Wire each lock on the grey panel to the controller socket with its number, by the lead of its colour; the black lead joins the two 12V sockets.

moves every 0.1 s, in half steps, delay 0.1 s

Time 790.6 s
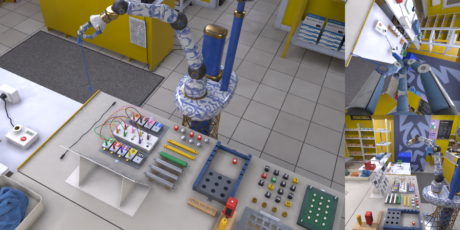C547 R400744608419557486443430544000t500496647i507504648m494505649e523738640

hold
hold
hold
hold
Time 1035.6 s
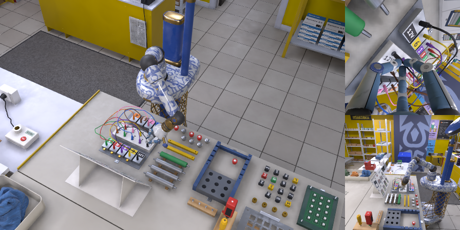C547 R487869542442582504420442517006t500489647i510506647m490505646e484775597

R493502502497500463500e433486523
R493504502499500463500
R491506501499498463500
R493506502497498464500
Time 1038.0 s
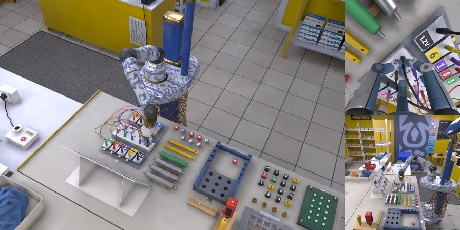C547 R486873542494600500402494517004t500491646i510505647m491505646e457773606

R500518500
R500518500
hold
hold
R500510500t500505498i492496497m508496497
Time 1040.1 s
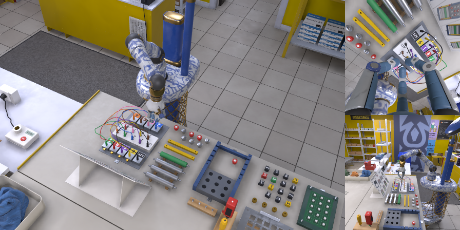C547 R495821541494600500402494517015t500484646i513507647m487508646e466757616

hold
hold
hold
hold
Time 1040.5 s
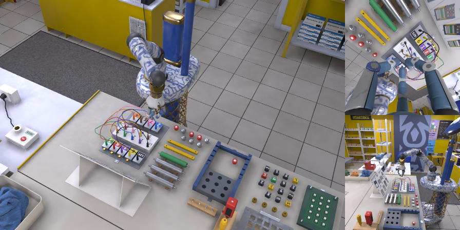C547 R494817541494600500402494516015t500484646i513507647m487508646e467756616

hold
hold
hold
hold
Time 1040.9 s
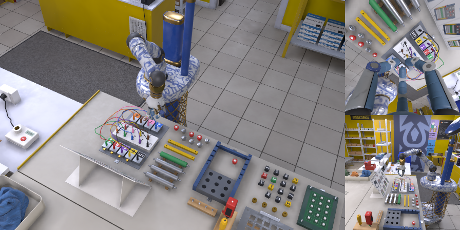C547 R494817541494600500402494517015t500484646i513507647m487508646e467756616

hold
hold
hold
hold
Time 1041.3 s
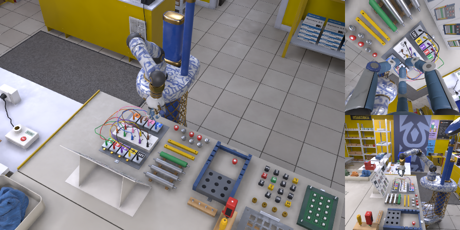C547 R494817541494600500402494517015t500484646i513507647m487508646e467756616

done
